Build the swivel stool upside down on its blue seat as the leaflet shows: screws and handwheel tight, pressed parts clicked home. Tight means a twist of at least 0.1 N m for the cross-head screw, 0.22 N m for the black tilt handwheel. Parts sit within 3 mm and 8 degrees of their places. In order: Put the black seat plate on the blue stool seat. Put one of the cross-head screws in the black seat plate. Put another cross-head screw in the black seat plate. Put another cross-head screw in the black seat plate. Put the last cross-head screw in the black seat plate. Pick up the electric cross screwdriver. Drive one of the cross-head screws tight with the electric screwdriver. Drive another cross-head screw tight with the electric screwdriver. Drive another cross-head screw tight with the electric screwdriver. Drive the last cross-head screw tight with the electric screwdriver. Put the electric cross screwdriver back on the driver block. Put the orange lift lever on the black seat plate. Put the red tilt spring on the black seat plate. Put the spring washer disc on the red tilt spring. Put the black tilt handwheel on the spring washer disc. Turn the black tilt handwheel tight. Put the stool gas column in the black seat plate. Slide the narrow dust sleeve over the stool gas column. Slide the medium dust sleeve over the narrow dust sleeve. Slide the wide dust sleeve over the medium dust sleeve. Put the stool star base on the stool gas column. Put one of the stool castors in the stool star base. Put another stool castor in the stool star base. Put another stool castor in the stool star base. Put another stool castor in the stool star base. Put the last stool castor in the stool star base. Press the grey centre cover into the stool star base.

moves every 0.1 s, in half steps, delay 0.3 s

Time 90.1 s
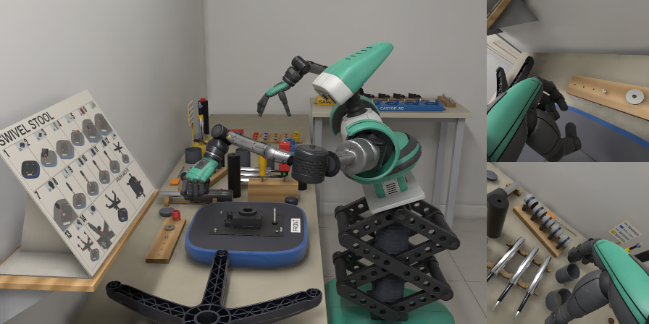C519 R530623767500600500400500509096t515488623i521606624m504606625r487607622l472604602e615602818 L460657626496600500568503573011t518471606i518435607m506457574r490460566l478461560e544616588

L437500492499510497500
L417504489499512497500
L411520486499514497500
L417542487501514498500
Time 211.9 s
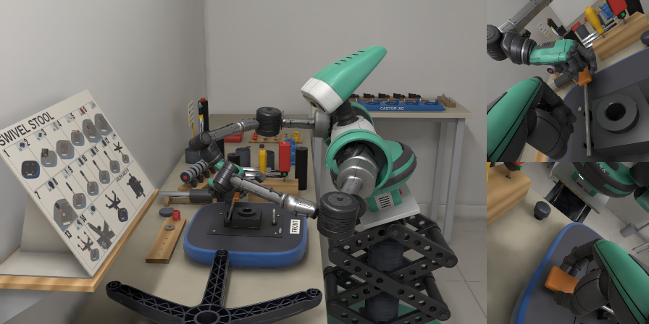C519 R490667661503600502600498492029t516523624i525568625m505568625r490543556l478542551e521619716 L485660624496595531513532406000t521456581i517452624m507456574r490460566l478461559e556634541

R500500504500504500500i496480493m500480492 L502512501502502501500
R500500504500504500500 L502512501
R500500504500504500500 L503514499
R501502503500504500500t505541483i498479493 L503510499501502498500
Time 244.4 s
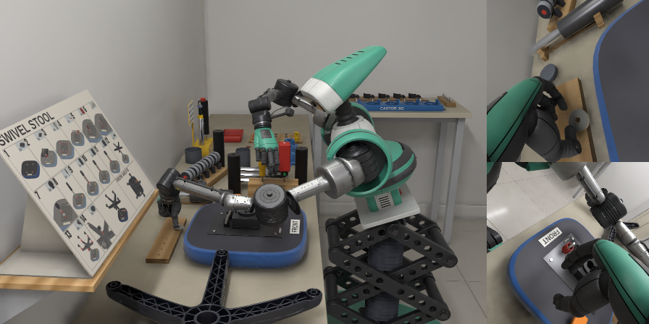C519 R521645659501600502517502401040t515519625i524574625m506575626r490540566l478539560e539601761 L441683642500600500516500401016t517475605i517434607m506456565r490458558l479459553e517645583

Lt501496501i501504501
Lt500497500i500505500
L500500500500500500500t500497500i501505500
Lt500497500i500505500
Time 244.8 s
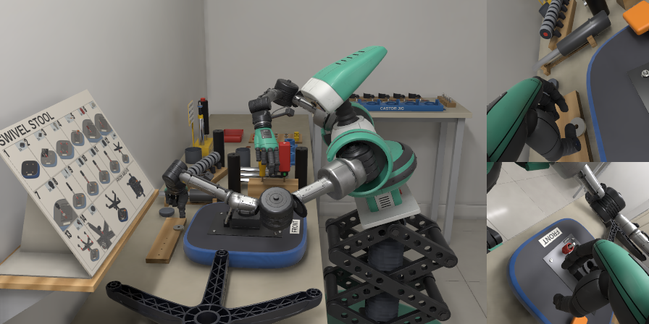C519 R522645659501600502517502401040t515519625i524574625m506575626r490540566l478539560e539601761 L448675640498600505510506401010t517472606i518438608m506457573r490460565l478461559e520645576

Lt500496500i501505500
Lt500496500i500505500
Lt500496500i501505500
Lt500497500
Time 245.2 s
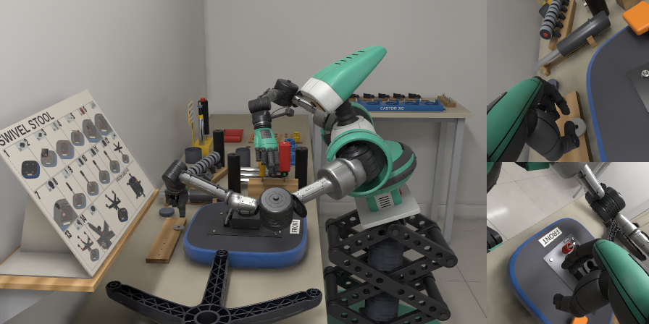C519 R521645659501600502517502401040t515519625i524574625m506575626r490540566l478539560e539601761 L447675640498600506510506401003t517468607i518443608m506457574r490460566l478461560e520645576

L500494500t500497500
L500484500t500497500
L502476501t500496500
L502474501t500495500
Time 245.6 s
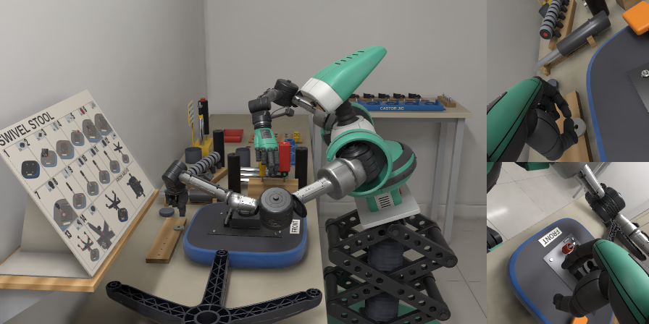C519 R521645659501600502517502401040t515519625i524574625m506575626r490540566l478539560e539601761 L447675640498600505510506401000t517464607i519448608m506457574r490460566l478461560e520645576

L500480500t500497499i500501499
Lt500498498i500503498m500500499r500500499l501500499
Lm500500497r500500497l501500497
hold
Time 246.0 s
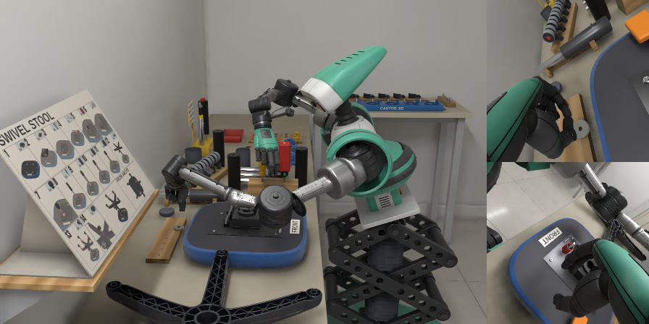C519 R521645659501600502517502401040t515519625i524574625m506575626r490540566l478539560e539601761 L448670640498600505510506401000t517460607i519448609m506457574r490460566l478461560e520644576

Lt501498499m500500497r500500497
Lt501498500i500501501l500500499
Lt501504506i498491510m499501506
Lt497523517i499471518m498492532r500500501
Lt497541517i502457516m497467550r500500502l500500501
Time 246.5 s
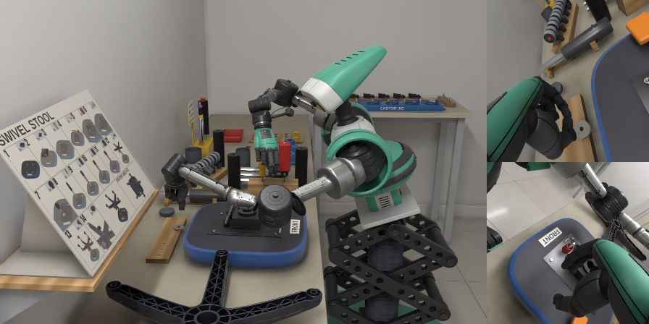C519 R521645659501600502517502401040t515519625i524574625m506575626r490540566l478539560e539601761 L447670640498600505510506401000t517461606i519449608m507457571r490460563l479461557e520643576

Lt498543510i503461507m498445545l500500502
Lt501529502i506473499m501451524r500500502
Lt500515499m503471506r500500502l500500502
Lt500506499i503493498m502484500
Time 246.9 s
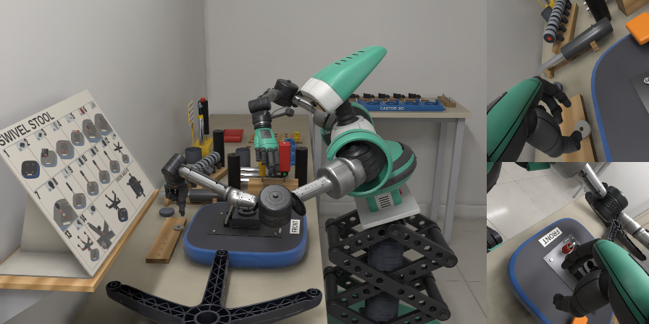C519 R521645659501600502517502401040t515519625i524574625m506575626r490540566l478539560e539601761 L447670640498600505510506401046t515489624i519414627m504441612r491460563l479461557e520643576

Lt499503499m501490500
hold
L497502501t500494501i500504501m500508500
L495512502498498499500t500488501i500509500m500511500
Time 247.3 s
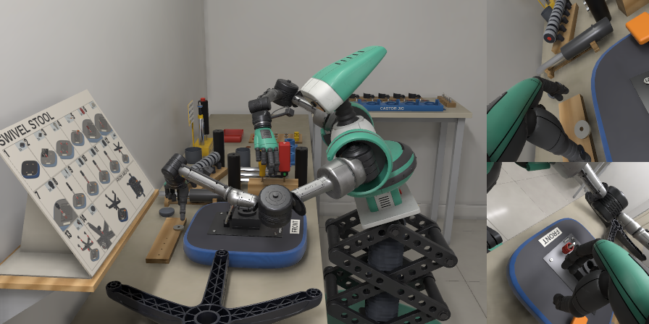C519 R521645659501600502517502401040t515519625i524574625m506575626r490540566l478539560e539601761 L447670640498600505510506401096t515511623i523396625m506398626r491460566l479461559e520643576

L489520504495494497500t500485501i500510500m500511500
L485528504495492497500t500488500m500511500
L484528506494492499500t500489500i500507499m500512500
L487524505494494499500t500488500i500510500m500512500
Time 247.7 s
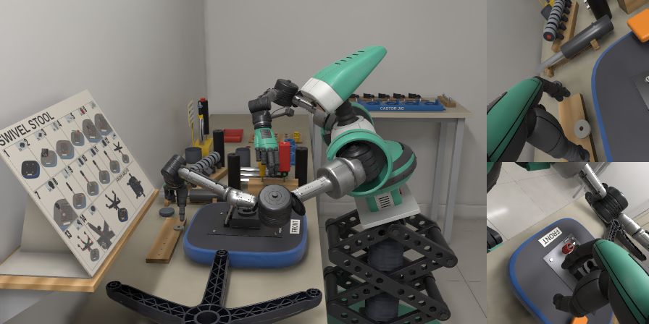C519 R521645659501600502517502401040t515519625i524574625m506575626r490540566l478539560e539601761 L447672640499600504511504401084t515503625i523404627m506403626r491460566l479461559e520643577

L492514503t500494500i500511500m500511500
Lt500496500i500510500m500505500
Lt500497500i500504500m500504500
Li500503500
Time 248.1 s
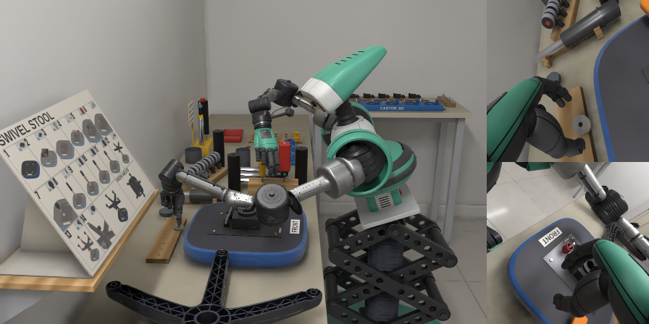C519 R521645659501600502517502401040t515519625i524574625m506575626r490540566l478539560e539601761 L443677641500600500516500401058t515489625i523415626m506417626r491460566l479461559e518644581

Lt500501500i501500500m500501500
L500504500t500497499i500504499m500503499
L500512500t500499500i500501500m500501500
L501518498500498500500t500495500i500503500m500503500r499500499l500500499
L501518498t500499500i500499500m500499500r499500500l501500500
